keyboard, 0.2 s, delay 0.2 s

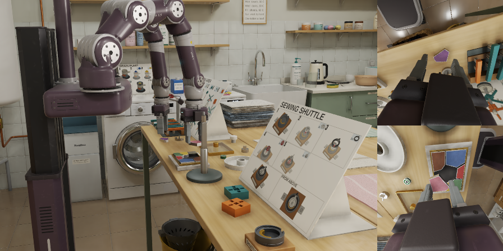R 16 369 1426, 0 100 -2, -93 -1 -36, 43. L -127 404 1745, 0 100 0, 20 0 98, 61. Base. Camera 461, 0 22 98, 100 2 0

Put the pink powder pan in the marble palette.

R> f8 e1 x10 L> f1 s1
